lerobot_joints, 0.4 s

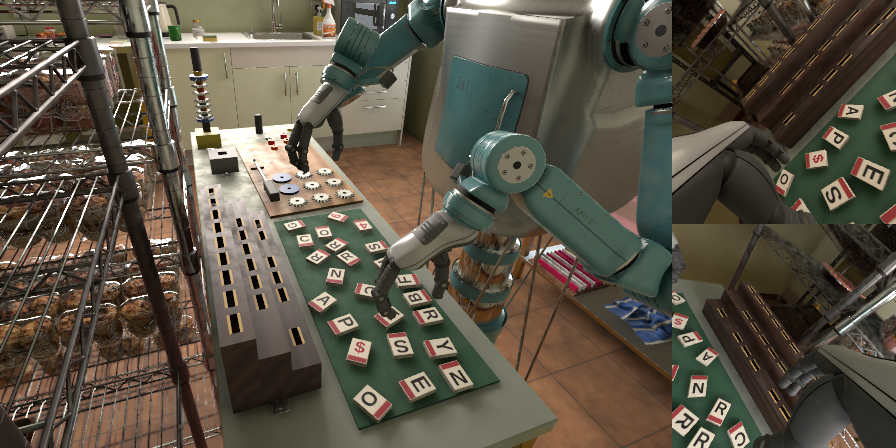R joints 45 33 -52 136 32 -99 51, 388 -99 211, -4 0 -100, 94 34 -3, 62, tips 15 8 124, 21 85 126, 4 85 125. L joints -1 24 -14 140 8 -97 24, 350 222 125, -8 4 -100, -100 3 8, 62, tips 15 -8 124, 21 -85 126, 4 -85 125. Torso joints 353. Base. Camera 597 563 501, -30 -79 -53, -94 33 3
{"right_j1.pos": 45.1, "right_j2.pos": 33.5, "right_j3.pos": -51.7, "right_j4.pos": 135.6, "right_j5.pos": 32.2, "right_j6.pos": -99.2, "right_j7.pos": 50.5, "right_grip.pos": 65, "right_thumb_x.pos": 15.2, "right_thumb_y.pos": 8.0, "right_thumb_z.pos": 124.4, "right_index_x.pos": 21.1, "right_index_y.pos": 84.7, "right_index_z.pos": 125.6, "right_middle_x.pos": 4.1, "right_middle_y.pos": 85.5, "right_middle_z.pos": 125.3, "left_j1.pos": -0.8, "left_j2.pos": 23.6, "left_j3.pos": -13.9, "left_j4.pos": 139.9, "left_j5.pos": 8.2, "left_j6.pos": -96.9, "left_j7.pos": 24.1, "left_grip.pos": 65, "left_thumb_x.pos": 15.3, "left_thumb_y.pos": -8.0, "left_thumb_z.pos": 124.4, "left_index_x.pos": 21.1, "left_index_y.pos": -84.8, "left_index_z.pos": 125.6, "left_middle_x.pos": 4.2, "left_middle_y.pos": -85.4, "left_middle_z.pos": 125.3, "t1.pos": 352.6, "forward.pos": 0.0, "left.pos": 0.0, "turn_left.pos": 0.0}

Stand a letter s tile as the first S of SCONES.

{"right_j1.pos": 41.7, "right_j2.pos": 40.9, "right_j3.pos": -50.0, "right_j4.pos": 136.0, "right_j5.pos": 43.1, "right_j6.pos": -84.8, "right_j7.pos": 34.4, "right_grip.pos": 49, "right_thumb_x.pos": 15.2, "right_thumb_y.pos": 18.3, "right_thumb_z.pos": 124.5, "right_index_x.pos": 21.1, "right_index_y.pos": 75.9, "right_index_z.pos": 125.6, "right_middle_x.pos": 4.1, "right_middle_y.pos": 77.1, "right_middle_z.pos": 125.4, "left_j1.pos": -3.9, "left_j2.pos": 24.3, "left_j3.pos": -14.9, "left_j4.pos": 136.7, "left_j5.pos": 7.0, "left_j6.pos": -89.4, "left_j7.pos": 23.1, "left_grip.pos": 49, "left_thumb_x.pos": 15.3, "left_thumb_y.pos": -18.3, "left_thumb_z.pos": 124.5, "left_index_x.pos": 21.1, "left_index_y.pos": -76.0, "left_index_z.pos": 125.6, "left_middle_x.pos": 4.2, "left_middle_y.pos": -77.0, "left_middle_z.pos": 125.4, "t1.pos": 352.6, "forward.pos": -0.1, "left.pos": -0.1, "turn_left.pos": 0.0}
